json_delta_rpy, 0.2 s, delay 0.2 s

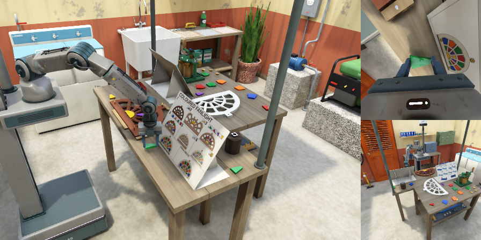R 481 -469 46, 0 0 -100, 92 -39 0, 53. Base. Camera 40 -1469 870, 44 72 -53, 86 -51 3

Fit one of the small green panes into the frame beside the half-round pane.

{"arm": {"position": {"x": 3.6, "y": 45.4, "z": 8.4}, "rotation": {"roll": 0.1, "pitch": 0.1, "yaw": -8.0}, "grip": 0.38}}
